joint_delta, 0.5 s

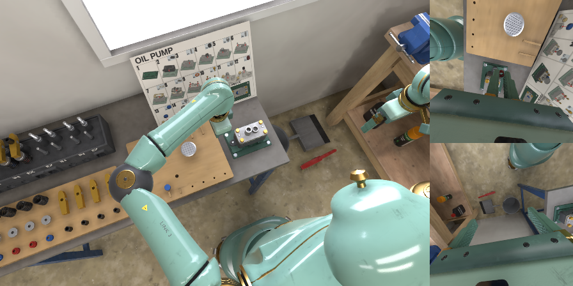R joints 59 93 -39 135 141 -120 84, 310 -381 236, 0 0 -100, 0 100 0, 110. L joints 99 23 -92 91 125 -107 11, 500 80 175, 0 0 -100, 100 -1 0, 11. Torso joints 326. Base. Camera 189 211 953, 33 -13 -94, -38 -93 0

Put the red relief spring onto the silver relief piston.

R500499501500501500501500 L479332487392471531546496 B500500500
